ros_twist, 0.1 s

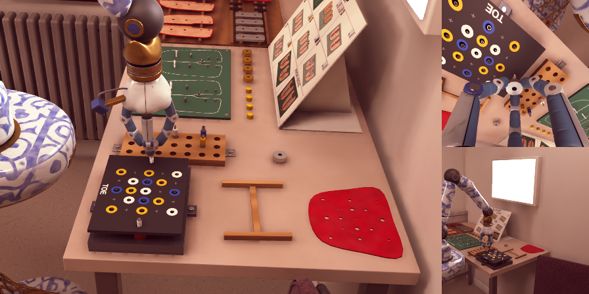R 396 -24 94, 3 6 -100, -10 99 5, 23, tips 0 -21 146, 17 9 146, -17 9 146. Base. Camera 513 -882 702, 1 81 -58, 100 1 4

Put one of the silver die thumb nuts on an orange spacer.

twist: {linear: {x: 0.000, y: 0.000, z: -0.018}, angular: {x: 0.00, y: 0.00, z: 0.00}}
gripper: {position: 0.009}
thumb: {thumb_x: 0.000, thumb_y: 0.000, thumb_z: 0.000}
index: {index_x: 0.000, index_y: 0.000, index_z: 0.000}
middle: {middle_x: 0.000, middle_y: 0.000, middle_z: 0.000}
cmd_vel: {linear: {x: 0.000, y: 0.000}, angular: {z: 0.00}}
